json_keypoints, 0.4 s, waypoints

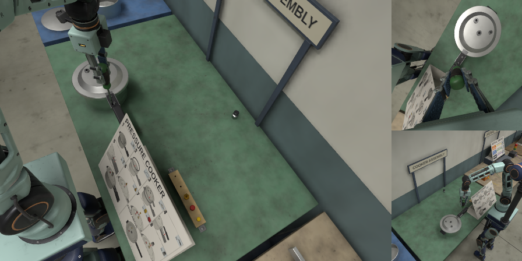R 310 312 1164, -1 0 -100, 66 76 0, 30. Base. Camera 246 -271 1767, 32 39 -86, 86 -49 10
{"arm": {"points": [310.8, 311.8, 1283.7, 293.6, 293.0, 1163.8, 326.5, 331.0, 1163.6]}, "base": [0.0, 0.0, 0.000]}

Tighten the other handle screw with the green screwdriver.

{"arm": {"points": [312.5, 311.6, 1282.8, 291.3, 309.7, 1162.9, 332.1, 313.3, 1162.7]}, "base": [-0.1, 0.1, 0.000]}
